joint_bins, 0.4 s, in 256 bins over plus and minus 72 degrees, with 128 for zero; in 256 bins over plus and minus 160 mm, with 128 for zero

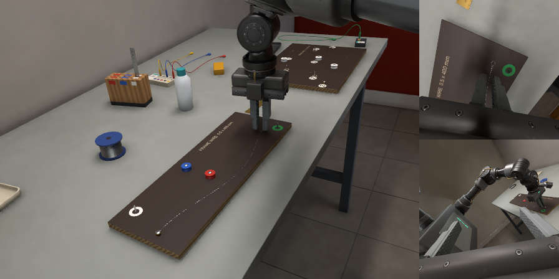R joints 30 55 29 134 -62 46 -55, 345 -265 1177, 12 99 -7, 91 -14 -40, 110. L joints 102 4 -116 70 -71 19 -93, 604 88 854, 0 0 -100, -94 -35 0, 12. Torso joints 646. Base. Camera 165 664 1253, 62 -59 -51, -72 -68 -9

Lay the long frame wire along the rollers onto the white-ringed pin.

128 128 128 128 128 128 128 255 127 128 128 128 129 127 128 27 128 128 128 128
